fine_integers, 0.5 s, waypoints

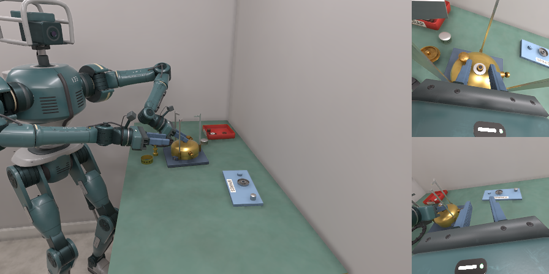R 561 97 203, 58 79 -21, 81 -59 0, 40. L 473 347 101, 57 59 -57, 72 -69 0, 38. Base. Camera 1149 -593 590, -47 79 -38, 85 52 4
56096,9740,20270,-18518,-9384,-15038,3977,47255,34684,10113,-23022,-9895,-11991,3842,0,0,0

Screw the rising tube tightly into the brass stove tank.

56096,9743,20266,-18519,-9384,-15038,3977,45688,32990,10766,-23503,-11016,-11323,3539,8,-6,0
